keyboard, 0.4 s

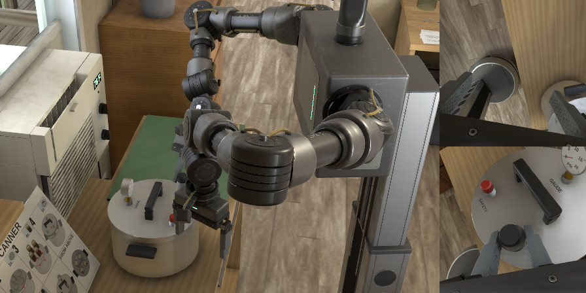R -81 1124 1469, -29 77 -57, -89 0 46, 33. L -20 964 1052, 0 100 0, -80 0 59, 110. Base. Camera 1334, 1 56 83, 100 -2 0

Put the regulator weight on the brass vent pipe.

R> f7 x10
